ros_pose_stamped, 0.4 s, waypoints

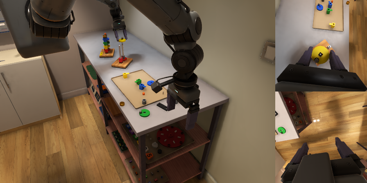R 346 -524 259, 0 0 -100, 0 -100 0, 94. L 518 444 202, -1 -54 -84, -100 4 -1, 57. Base. Camera 26 -896 686, 34 75 -57, 90 -43 -3
right_pose: {position: {x: 0.3458, y: -0.5236, z: 0.2586}, orientation: {x: -1.000, y: 0.000, z: 0.000, w: 0.000}}
right_gripper: {position: 0.0940}
left_pose: {position: {x: 0.5180, y: 0.4442, z: 0.2022}, orientation: {x: 0.663, y: -0.693, z: 0.200, w: 0.201}}
left_gripper: {position: 0.0566}
base: {forward: 0.0000, left: 0.0000, turn_left: 0.000}

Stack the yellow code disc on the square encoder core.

right_pose: {position: {x: 0.3458, y: -0.5237, z: 0.2586}, orientation: {x: -1.000, y: 0.000, z: 0.000, w: 0.000}}
left_pose: {position: {x: 0.5181, y: 0.4397, z: 0.1811}, orientation: {x: 0.680, y: -0.695, z: 0.152, w: 0.175}}
left_gripper: {position: 0.0466}
base: {forward: 0.0000, left: 0.0001, turn_left: 0.000}
